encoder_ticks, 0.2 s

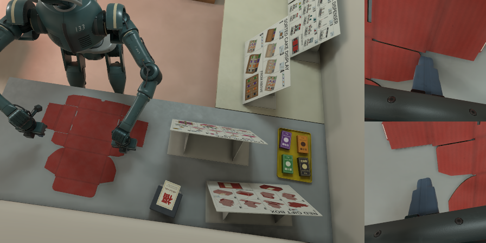R joints 95 29 -99 81 -85 84 -121, 535 -145 68, 1 0 -100, 13 99 0, 0. L joints 91 33 -105 63 -83 78 -159, 587 258 12, 0 2 -100, 14 99 2, 0. Torso joints 367. Base. Camera 927 427 1313, -35 8 -93, 2 100 8
3129,2382,924,2967,1079,3007,667,0,3085,2419,850,2761,1102,2935,239,0,367,0,0,2048

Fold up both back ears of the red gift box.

3127,2381,924,2962,1080,3007,664,0,3073,2402,857,2717,1115,2934,209,0,367,0,0,2048
